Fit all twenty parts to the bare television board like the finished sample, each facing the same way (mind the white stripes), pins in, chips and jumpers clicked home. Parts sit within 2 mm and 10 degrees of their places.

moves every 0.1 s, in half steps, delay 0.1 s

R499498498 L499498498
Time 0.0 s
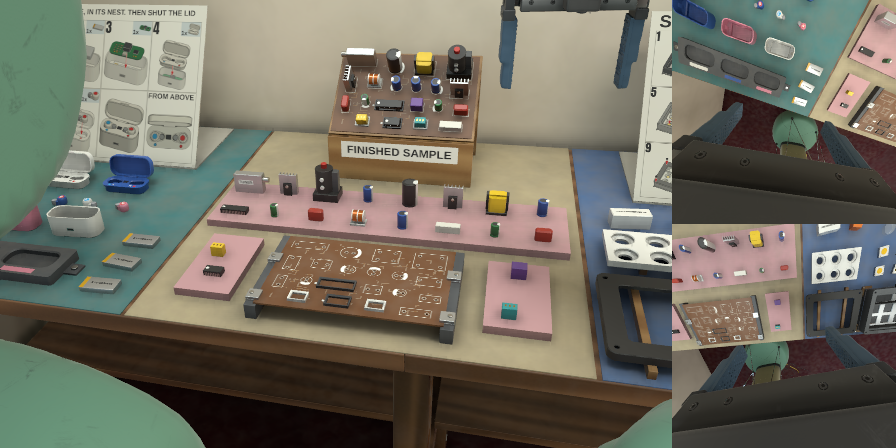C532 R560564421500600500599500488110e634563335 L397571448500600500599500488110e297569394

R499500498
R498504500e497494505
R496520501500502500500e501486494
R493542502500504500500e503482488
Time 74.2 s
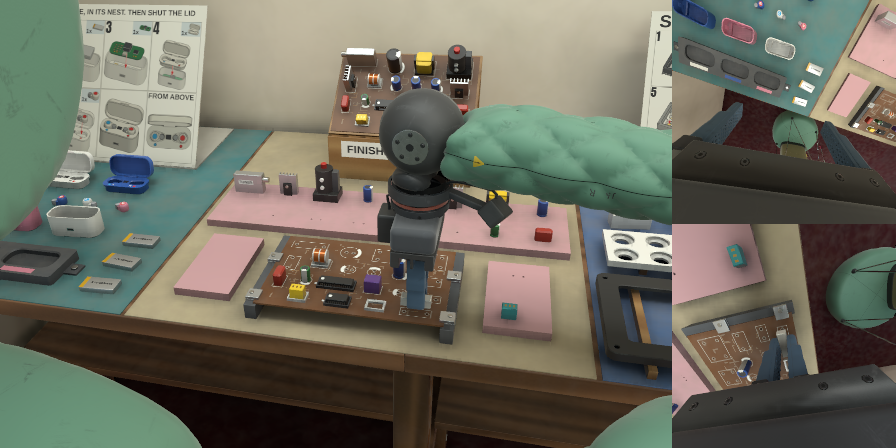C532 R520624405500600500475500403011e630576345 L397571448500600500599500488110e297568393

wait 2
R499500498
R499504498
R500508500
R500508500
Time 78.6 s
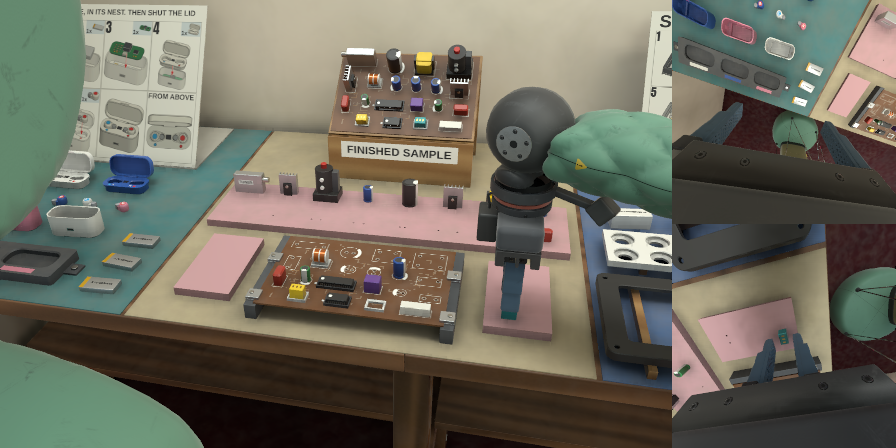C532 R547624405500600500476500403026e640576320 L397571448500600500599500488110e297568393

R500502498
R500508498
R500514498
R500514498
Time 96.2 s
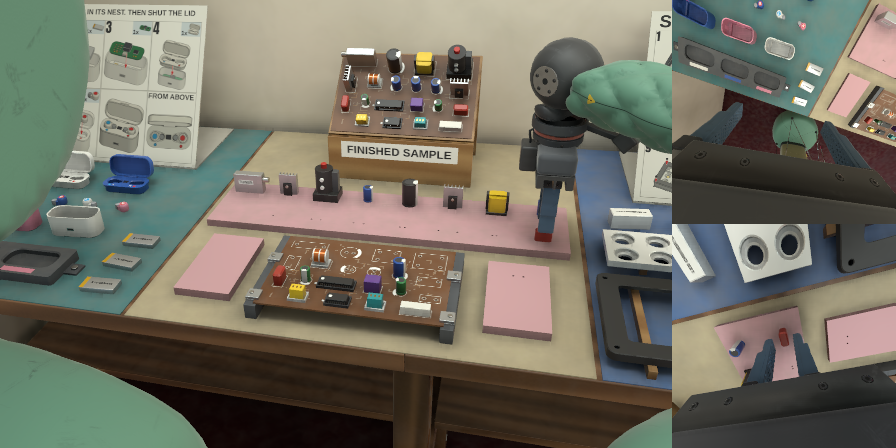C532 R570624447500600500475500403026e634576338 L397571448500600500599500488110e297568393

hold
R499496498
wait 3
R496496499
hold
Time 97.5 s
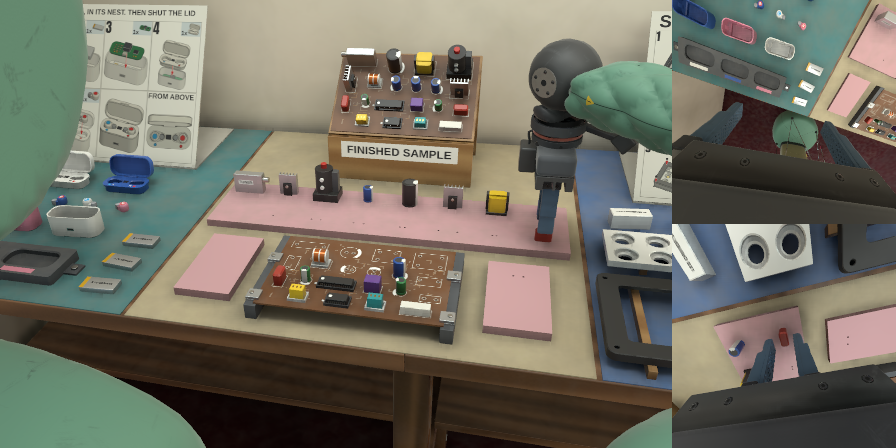C532 R570625447500600500475500403026e634576338 L397571448500600500599500488110e297568393

R500514498
R499510498
R499504498
hold
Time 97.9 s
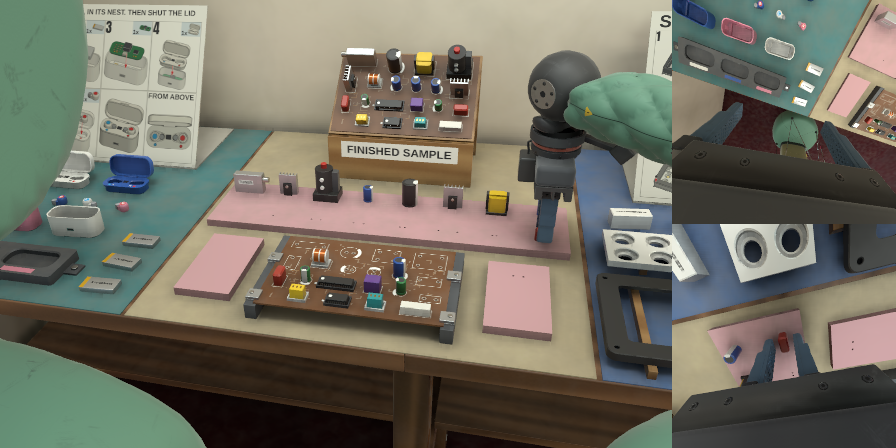C532 R570628447500600500475500403026e634578338 L397571448500600500599500488110e297568393

hold
R498498500500500500474
hold
hold
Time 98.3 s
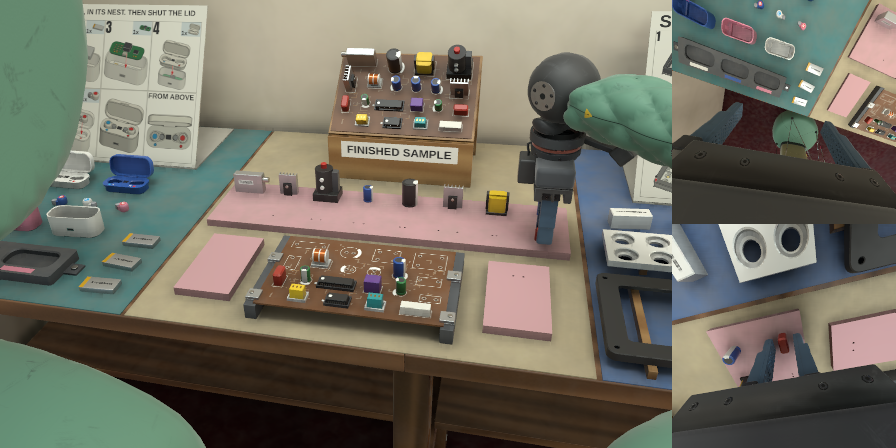C532 R570629447500600500475500403023e634578338 L397571448500600500599500488110e297568393

hold
hold
hold
R500488498
R497478495
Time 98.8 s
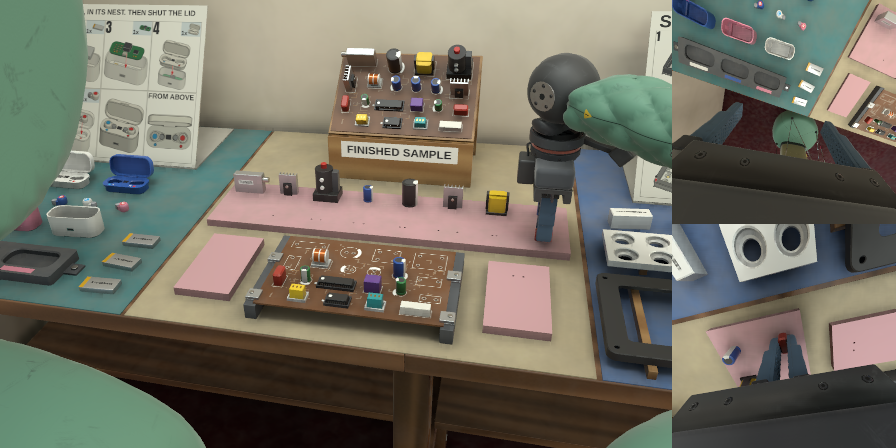C532 R570629447500600500475500403011e634578338 L397571448500600500599500488110e297568393

R483468486
R465460473
R442458453
R419462435
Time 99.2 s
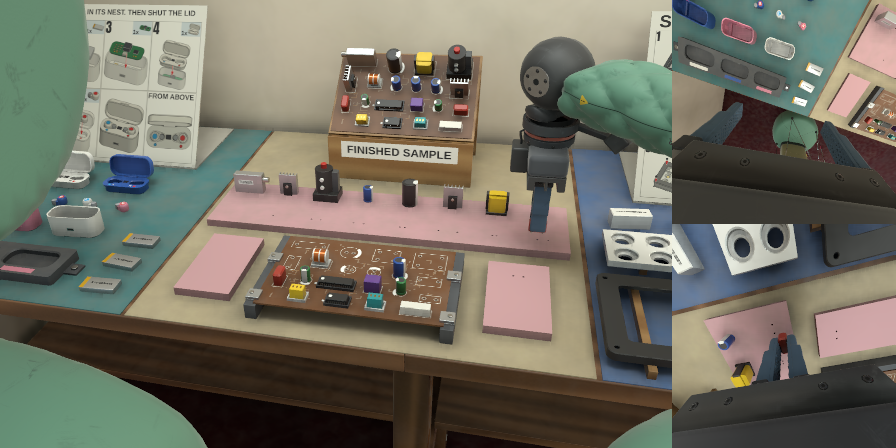C532 R565622443500600500475500403011e634576337 L397571448500600500599500488110e297568393

R402472422e496492509
R393484416500500502500e492490517
R393496416
R397502417
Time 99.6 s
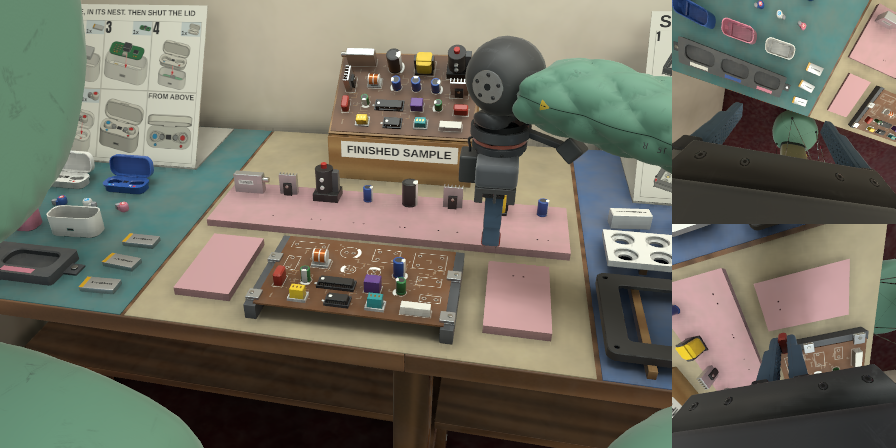C532 R543618426500600501475501403011e634574338 L397571448500600500599500488110e297568393

R412512429
R429520444
R457522465
R480518483
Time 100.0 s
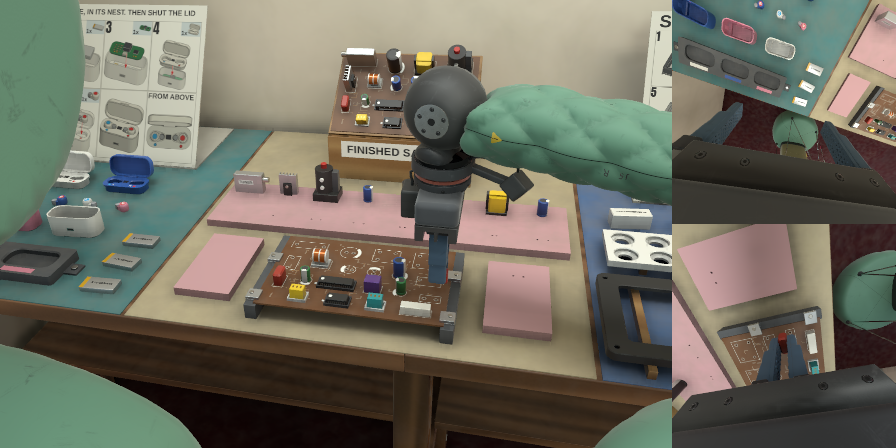C532 R526621412500600500475500403011e631575343 L397571448500600500599500488110e297568393

R493508494
hold
hold
hold
R500500498
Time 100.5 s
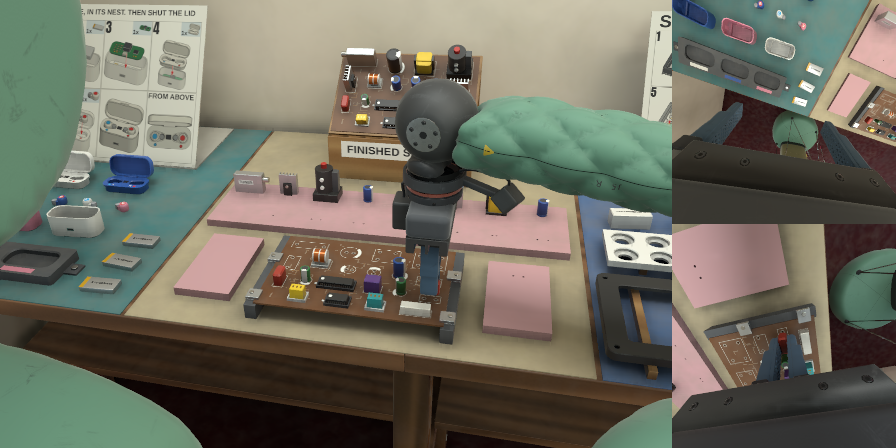C532 R524623411500600500475500403011e631576344 L397571448500600500599500488110e297568393

R500502498500502498500
R500506498
R499508498
R499508498
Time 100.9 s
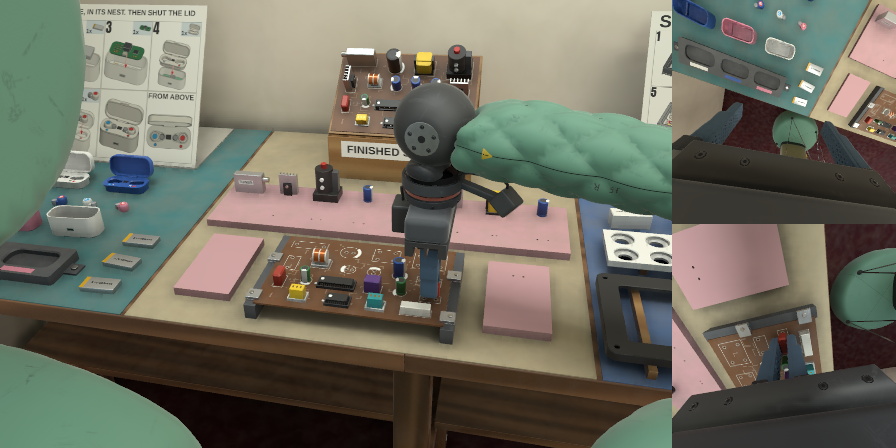C532 R524625411501600500474500403011e630577344 L397571448500600500599500488110e297568393

R500506498
hold
R500500498
hold
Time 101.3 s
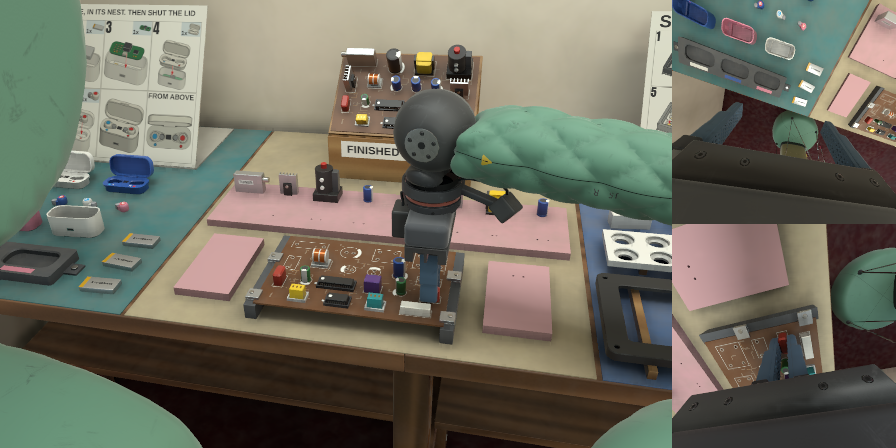C532 R524626411500600500474500403011e630577344 L397571448500600500599500488110e297568393

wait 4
R500500498
hold
hold
R500500498500500500514
R500500498500500500508
hold
hold
